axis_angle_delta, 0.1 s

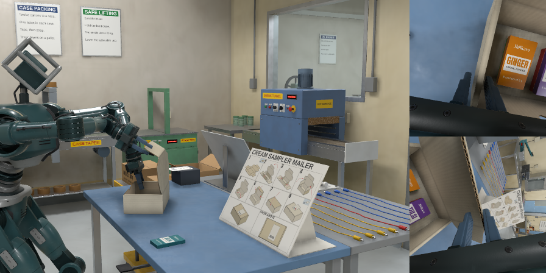R 549 -48 1048, 86 -1 -51, 51 0 86, 20. L 492 114 856, 25 0 -97, 0 -100 0, 25. Base. Camera 841 -1835 1327, -3 99 -13, 100 3 -1

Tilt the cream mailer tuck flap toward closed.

right position: 0.7 0.0 0.4; rotation: 0.01 1.00 0.09 0.8; gripper: 4.0
left position: 0.0 0.0 0.0; rotation: 0.64 0.15 -0.75 0.1; gripper: 3.5
base: 0.0 0.0 0.0
